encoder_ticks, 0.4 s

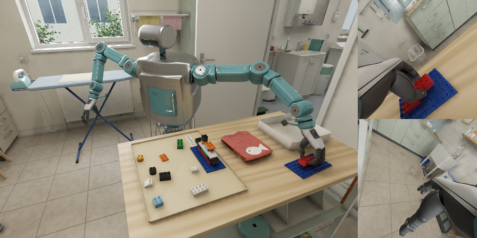R joints 48 116 -85 131 10 -14 82, 322 -467 -4, 0 0 -100, 100 0 0, 96, tips 15 -12 123, 21 106 124, 4 106 125. L joints 64 104 -82 64 110 -31 6, 322 805 55, 0 -1 -100, -68 -73 0, 25, tips 15 -26 124, 20 -67 125, 3 -66 125. Torso joints 198. Base. Camera 1133 554 604, -80 -36 -47, -40 92 -1
2595,3373,1085,3535,2164,1884,2986,96,15,-12,123,21,106,124,4,106,125,2774,3234,1116,2780,3294,1699,2115,25,15,-26,124,20,-67,125,3,-66,125,198,0,0,2048

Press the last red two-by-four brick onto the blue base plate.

2595,3373,1085,3535,2164,1884,2986,96,15,-12,123,21,106,124,4,106,125,2771,3219,1088,2773,3308,1730,2110,11,15,-53,114,20,-49,119,4,-55,121,198,0,0,2048
